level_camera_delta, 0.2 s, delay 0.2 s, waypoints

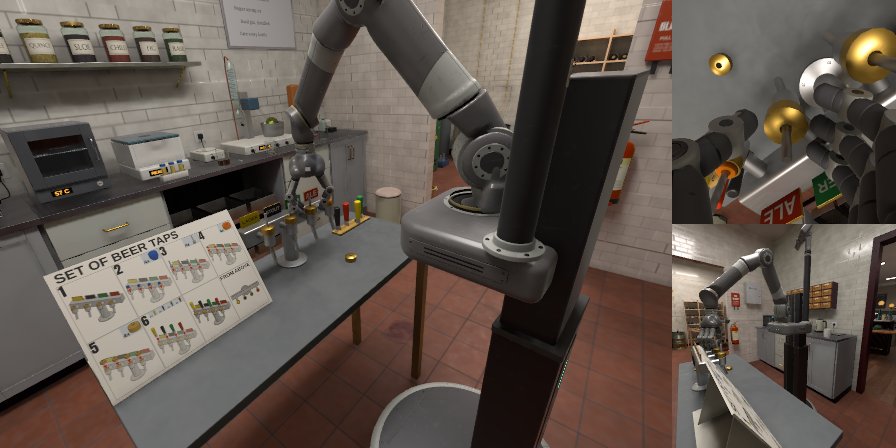R -106 376 981, 0 100 0, -100 0 -6, 48, tips 0 -37 176, 30 34 178, 0 35 178, -30 34 178. Base. Camera 1392, -3 42 91, 100 6 0

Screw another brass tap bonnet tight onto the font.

R500500502500447500501t500500500i500500500m500500500r500500500 B500500500
